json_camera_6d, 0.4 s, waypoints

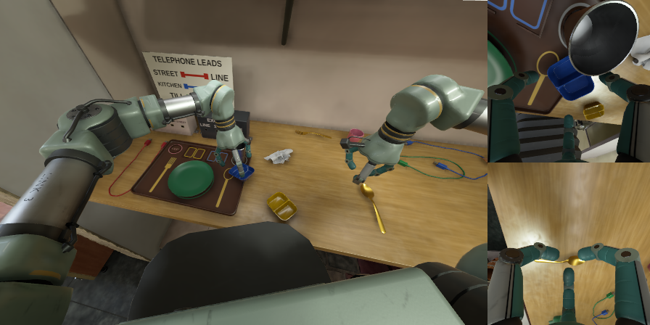R 350 35 499, 0 65 76, 61 -60 52, 32, tips 0 -24 133, 21 12 133, -20 12 133. L -23 3 597, 20 77 61, 69 -56 47, 104, tips 0 60 146, 51 -30 146, -52 -30 147. Base. Head -9 49. Camera 1327, 0 -66 -75
{"right": {"position": [0.350, 0.035, 0.499], "rotation": [-0.792, -0.464, 0.397, 0.611, -0.597, 0.520], "gripper": 0.032, "thumb": [0.000, -0.024, 0.133], "index": [0.021, 0.012, 0.133], "middle": [-0.020, 0.012, 0.133]}, "left": {"position": [-0.023, 0.003, 0.597], "rotation": [-0.699, -0.323, 0.639, 0.686, -0.555, 0.470], "gripper": 0.104, "thumb": [0.000, 0.060, 0.146], "index": [0.051, -0.030, 0.146], "middle": [-0.052, -0.030, 0.147]}, "base": [0.000, 0.000, 0.000], "head": [-0.149, 0.849]}

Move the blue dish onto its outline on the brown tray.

{"right": {"position": [0.435, 0.086, 0.497], "rotation": [-0.807, -0.443, 0.390, 0.590, -0.608, 0.531], "gripper": 0.032, "thumb": [0.000, -0.024, 0.133], "index": [0.021, 0.012, 0.133], "middle": [-0.021, 0.012, 0.133]}, "left": {"position": [-0.023, 0.003, 0.596], "rotation": [-0.699, -0.323, 0.638, 0.686, -0.555, 0.471], "gripper": 0.104, "thumb": [0.000, 0.060, 0.146], "index": [0.051, -0.030, 0.146], "middle": [-0.053, -0.030, 0.147]}, "base": [0.000, 0.000, 0.001], "head": [-0.151, 0.848]}
